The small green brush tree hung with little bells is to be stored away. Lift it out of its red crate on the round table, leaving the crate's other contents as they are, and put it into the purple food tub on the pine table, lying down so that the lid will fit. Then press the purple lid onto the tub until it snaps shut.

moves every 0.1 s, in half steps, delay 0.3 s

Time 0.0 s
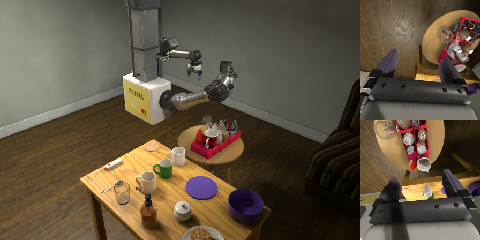C531 R576697670500600500573500431094e553659591 L531707756500600500573500431094e464673800

hold
B500499502
B500497509
B500495519
B500492529
B500489538
B499485546
B498483554
B498480562
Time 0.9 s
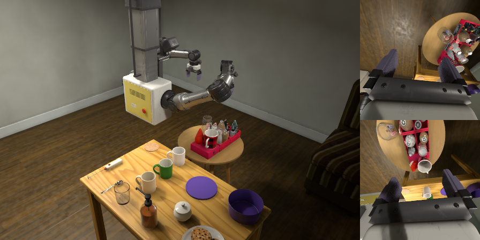C531 R577697674500600500576500435094e559659595 L529707759500600500576500435094e459673799

B497478569
B495476575
B493475579
B492474582
B490473585
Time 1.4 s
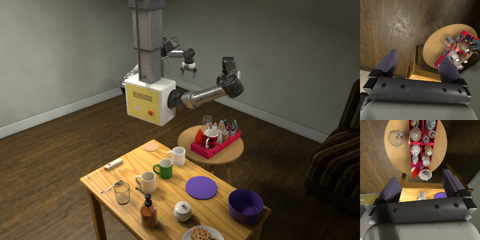C531 R583697694500600500587500451094e580659613 L519707767500600500587500451094e442673793

B488473586
B486473587
B485475586
B484477584
B483479581
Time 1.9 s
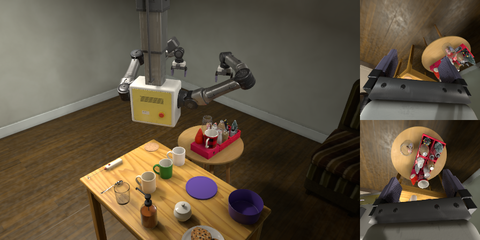C531 R582697721500600500598500479094e603659642 L500707772500600500598500479094e419673774

B483481577
B483483572
B484486565
B486488558
B488491551
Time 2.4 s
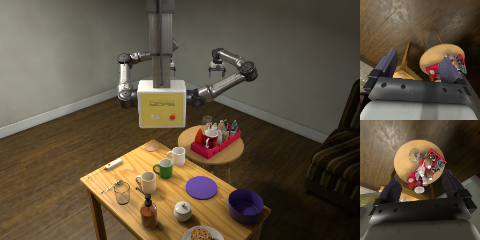C531 R571697742500600500600500508094e614659673 L477707767500600500600500508094e399673746

B489493543
B491495534
B494496524
B496498514
hold
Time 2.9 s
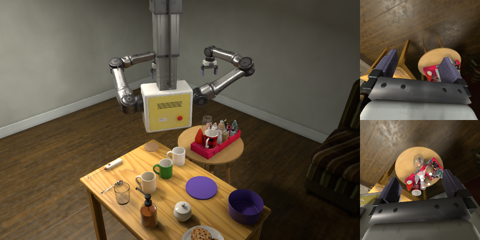C531 R558697753500600500596500528094e614659694 L461707759500600500596500528094e389673723

hold
hold
hold
hold
hold
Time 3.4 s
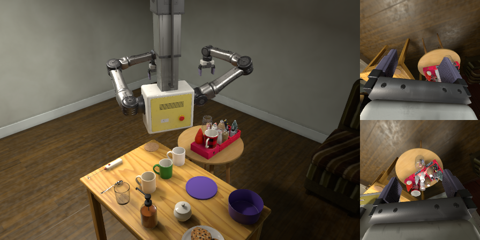C531 R555698755500600500595500532094e613659699 L457707756500600500595500533094e387673716

R505506496497502501469
R511516492493504501500
R521530486485510503500
R529542479479514505500
R539552473475518505500
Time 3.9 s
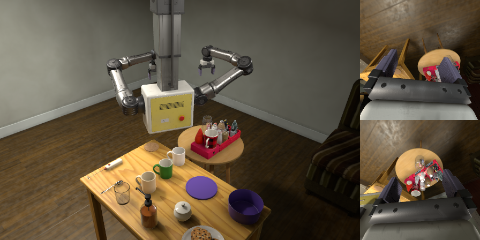C531 R555698755500600500595500532094e613659699 L458707756500600500595500533094e387673717

R544560469470520505500
R545562467469520506500
R544562469469520506500
R545562470469520506500
R545562470468522505500
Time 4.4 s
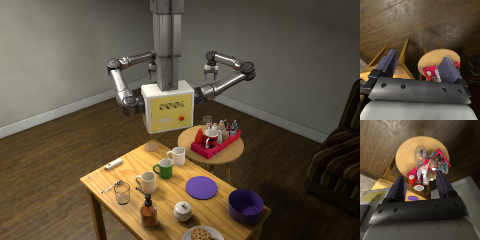C531 R563709750495598481598509519064e619670697 L458707756500600500595500533094e387673717

R545562470468522505500
R545562470468522505500
R544560469469520506500
R545560470469520506500
R545560470469520506500
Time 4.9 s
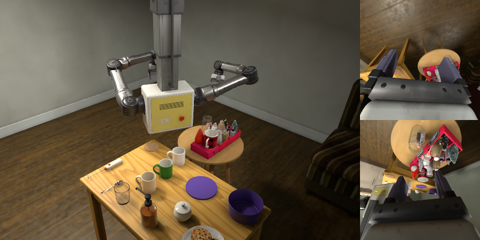C531 R574725742483589457599517496063e622673691 L458707756500600500595500533094e387673717

R545560472469520506500
R543560471469520506500
R545560472468520505500
R541562474468522505500
R537564477470522505500
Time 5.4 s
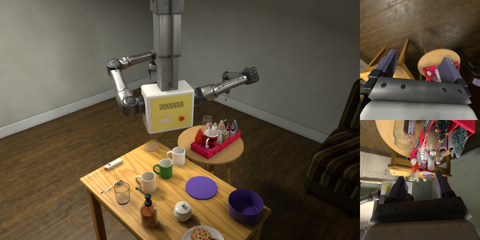C531 R586741734468572439595519473063e622674691 L458707756500600500595500533094e387673717

R532566478470520505500
R528568481469520506500
R525572484469520506500
R521572486469520506500
R518566487472518506500
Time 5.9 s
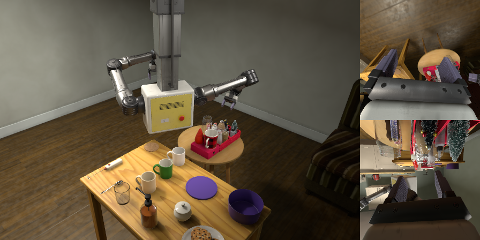C531 R596757728452552429586513451063e624681697 L458707756500600500595500533094e387673717

R515558490478516504500
R511542492483510502500
R506526497490506502500
R504512497496504500500
hold
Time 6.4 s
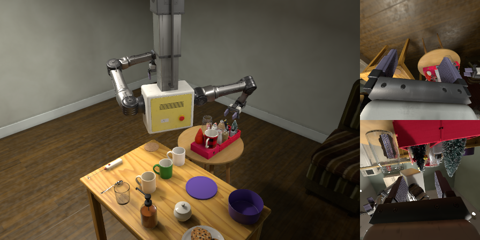C531 R601774724438530428576503435063e624698705 L458707756500600500595500533094e387673717

R502500501500500500500
hold
R499500502
hold
hold
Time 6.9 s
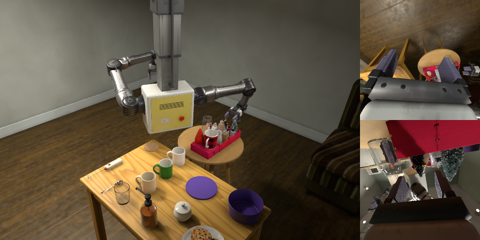C531 R603777723435526428574500433063e624701706 L458707756500600500595500533094e387673717

R492502494500500500497
R485506485
R476510476
R472512472
R471514469500500500497
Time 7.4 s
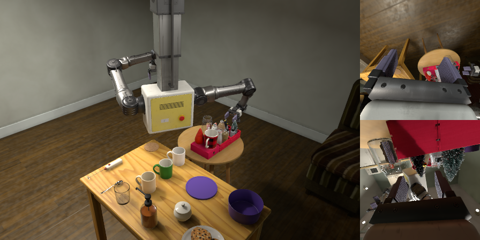C531 R601778723435526428574500433063e624701706 L458707756500600500595500533094e387673717

R475514471
R477514474500500500497
R478514477
R481512481500500500497
R485508485
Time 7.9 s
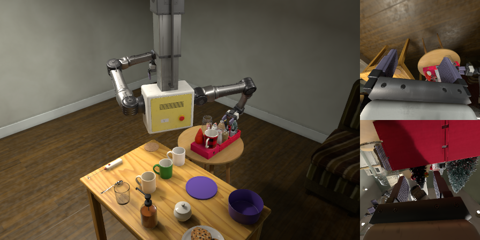C531 R595781716435526428574500433054e625700706 L458707756500600500595500533094e387673717

R493504492500500500497
hold
R500500500500500500497
hold
R500500500500500500497
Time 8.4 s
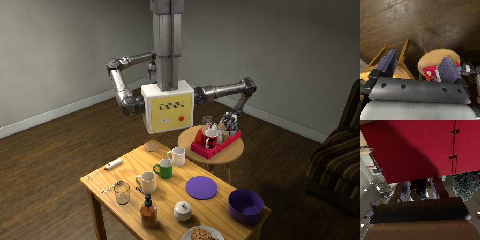C531 R591783712435526428574500433048e625700706 L458707756500600500595500533094e387673717

hold
R500500500500500500497
hold
R500500500500500500497
hold
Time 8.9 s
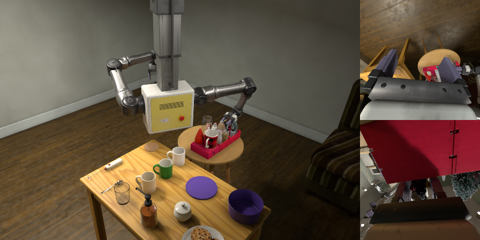C531 R591783712435526428574500433040e625700706 L458707756500600500595500533094e387673717

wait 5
R502496501 L498500499500500500460
R502488501 L496500498500500500460
R501474503 L495500497502500501460
R501460503 L491500495
R503440504 L488500493502500501460
R503424504 L485500494504500502460
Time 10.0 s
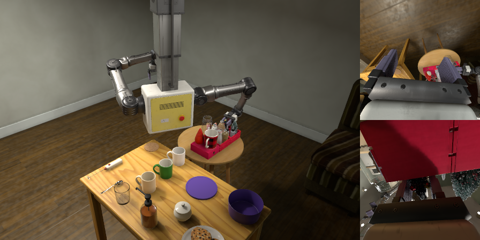C531 R592782712435526428574500433039e625699705 L457707756500600500595500533094e387673716

R498412508501498498500 L485500494504500500460
R489408512504496497500 L484500492504500500460
R472412519507490495500 L482500491504498502460
R456422527511486492500 L484500492504498502460
R437438534515480490500 L483500493504500502464
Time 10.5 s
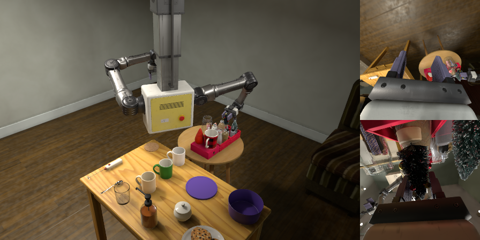C531 R592766713436527428575500433039e624686701 L454707755499600502595500532053e384673715

R422452540516478488500 L483500493
R413464549518476487500 L482500491504500502500
R411470557520474488500 L484502492
R413472562522474489500 L484500492504500502500
R415472566523474492500 L483500493
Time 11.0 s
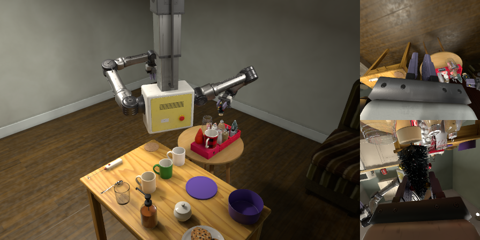C531 R579748720449539423583500445039e622676698 L450707752498600505594500533008e379673712

R420476566522476493500 L484500492504500500500
R427480561519480494500e478690579 L486502492
R433482553518482496500e456674583 L487500495504498502500
R438484544515482497500e445616582 L488500496
R445486539514484496500e450550573 L491500495502500501500
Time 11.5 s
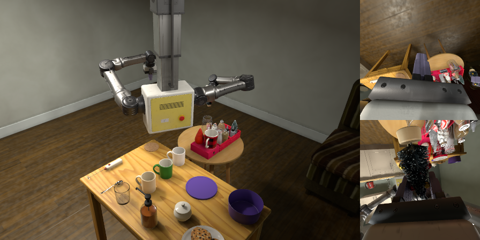C531 R557740736472558424594500465039e623699710 L446708750497600508594500533000e375673709

R447486535514486496500e452508569 L491500495
R438484540517482498500e446488576 L489500494503500499500
R426482542520480497500e436484582 L488502493
R413480544522478498500e424476587 L486500492504500502500
R404478544523476499500e413468587 L483500493504500502500
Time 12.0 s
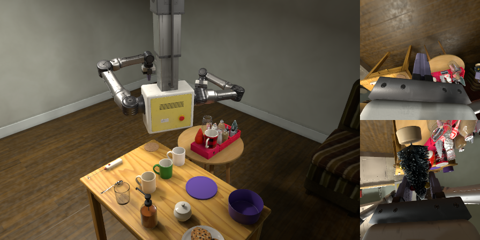C531 R542736747485569430598500479039e611724730 L443708749496599510594500534000e373672708

R399478541525474500500e409462581 L484500492504500502500
R393476539527474501500e407450573 L484500492504498502500
R392476533526474502500e407434564 L484500492504498502500
R390476528525474504500e407424552 L483502493504500502500e485500485
R390478523525474504500e405416542 L484500492
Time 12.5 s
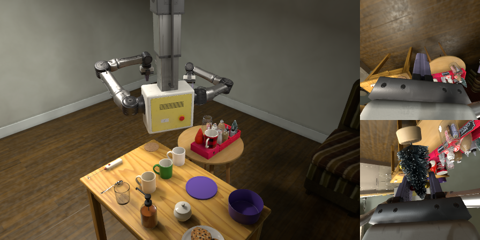C531 R520731758500582443600500500039e591717751 L439708747495599513594500534000e369673705

R389476522526474507500e403412533 L484498492504500500500
R388480527525474509500e404420524 L481502492
R389480529525474509500e402440518 L482500491504500502500
R389480534525474509500e397462515 L484500492504500502500
R391482539524474510500e397476511 L484502492504498502500
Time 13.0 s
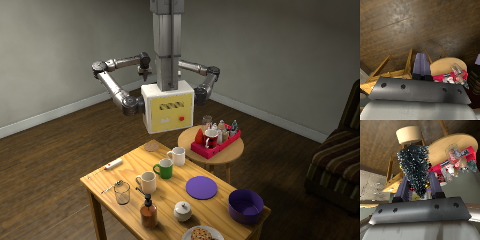C531 R492725765509593463597500523039e566698764 L435708745494598516594500534000e366672701

R389480543523474512500 L483500493504498502500
R389482543522474514500 L484500492504500502500
R387484542521472516500 L484500492504500500500
R387486537521472516500 L482500491
R386486535521474516500 L484500492504500502500
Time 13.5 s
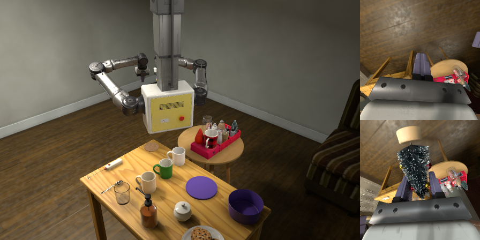C531 R464720774508599486589499545039e540687767 L431708743492598519594501535000e362672698

R388484531520474517500e410488482 L483500493504500502500
R400486526517476516500 L485500494
R416488521513480514500 L488500493502500501500
R436494514510486512500 L491502495502500501500
R459498510507492508500
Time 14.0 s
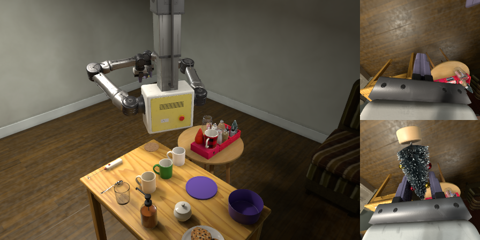C531 R435716783496600505576500564039e515684764 L427708741491597523594500535000e358673694

R478500507504496505500 L498500499
hold
hold
R500500500
R500500500
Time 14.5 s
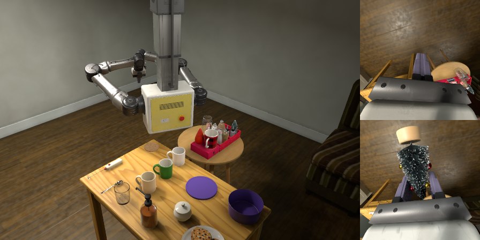C531 R420714786488599512569499573039e503684760 L425708740491597524594500535000e357674693

B500500502
B500500506
B500499513
B500499521
B499500528
B499500535
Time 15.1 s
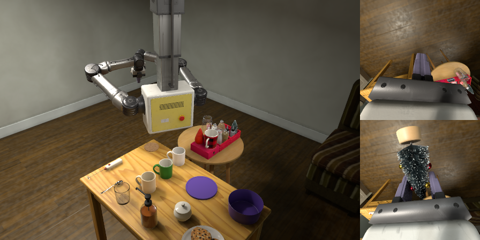C531 R419714785488598512568500573039e503684761 L424708739491597524593500536000e356674692

B499499541
B499499547
B498500553
B498500559
B497499564
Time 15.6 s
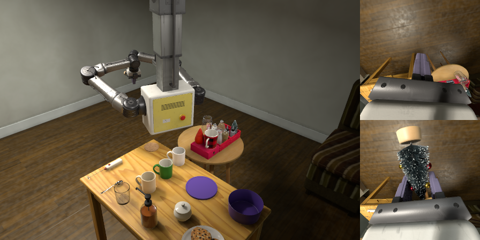C531 R405714778486598511560500580039e491684762 L415708732488597523589500545000e353674678

B497499569
B497499574
B497499578
B497500581
B497500583
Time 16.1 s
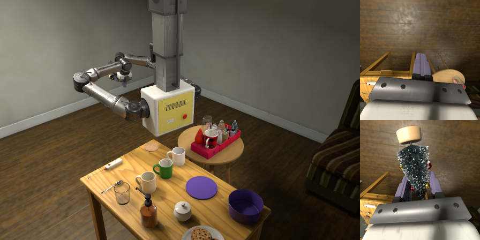C531 R380714757484598508542500591039e467684760 L400708715484597520578500563000e350674648

B497500586
B496500588
B496501590
B496501590
B496501590
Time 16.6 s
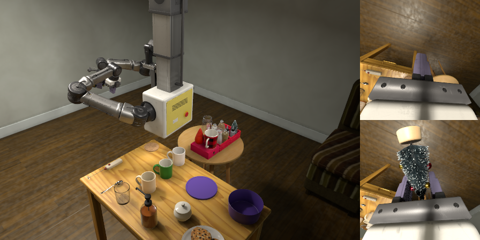C531 R354714722483598503514500599039e437684749 L384708687479597514556500583000e356674609

B496501590
B497502588
B497502587
B497501585
B497501583
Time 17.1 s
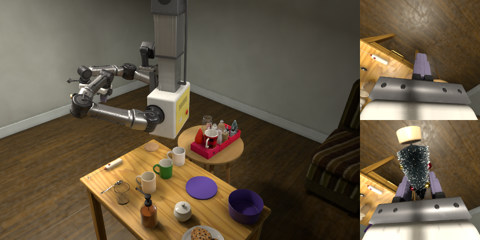C531 R338714674483599497482500598039e408684726 L378708651475597507527500596000e376674568

B498502580
B498502575
B498502571
B498502567
B498502562
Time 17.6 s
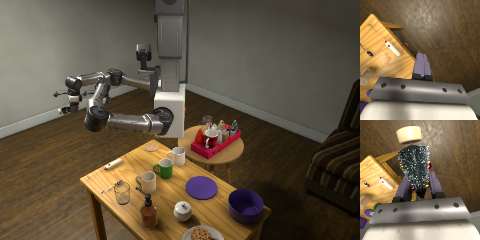C531 R337714628485599492454500589039e388684698 L382708617475597499498500600000e404674537

B499502557
B499501551
B499501544
B499501538
B500501531
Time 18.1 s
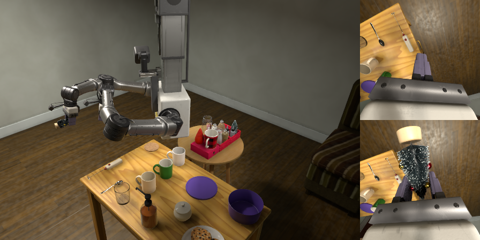C531 R345714591487598489434500576039e379684672 L392708592475597493475500597000e432674519

B500501525
B500500518
B500500511
hold
B500500504
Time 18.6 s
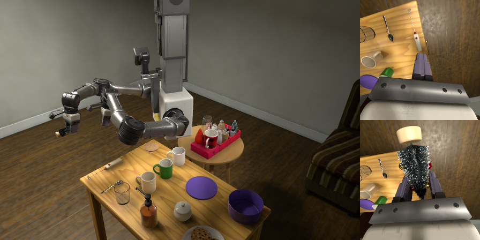C531 R353714573488598487425500566039e376684657 L399708579476597490462500593000e449674512

B499500510
B499501518
B500501526
B500501533
B500501539
